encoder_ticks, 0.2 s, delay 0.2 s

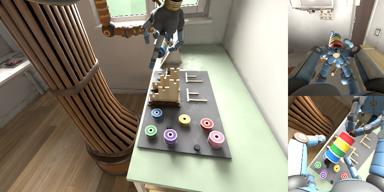R joints 52 77 -105 127 92 -69 83, 433 -59 352, -27 37 -89, 94 -11 -34, 91, tips 0 -56 179, 145 0 158, 0 55 179, -144 0 160. L joints -54 -18 51 109 105 -86 -128, 441 35 338, -5 -100 2, 70 -5 -71, 16, tips 0 18 178, 17 0 178, 0 -17 178, -18 0 178. Torso joints 540. Base. Camera 470 -690 602, -17 73 -66, 99 13 -11
2636,2923,851,3492,3096,1266,2993,91,0,-56,179,145,0,158,0,55,179,-144,0,160,1438,1841,2624,3286,3241,1065,588,16,0,18,178,17,0,178,0,-17,178,-18,0,178,540,0,0,2048

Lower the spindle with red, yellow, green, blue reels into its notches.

2501,2990,814,3570,2876,1207,3218,92,0,-56,178,145,0,158,0,56,179,-147,0,156,1438,1841,2623,3286,3242,1065,588,1,1,4,170,-2,0,167,3,4,165,7,3,162,540,0,0,2048
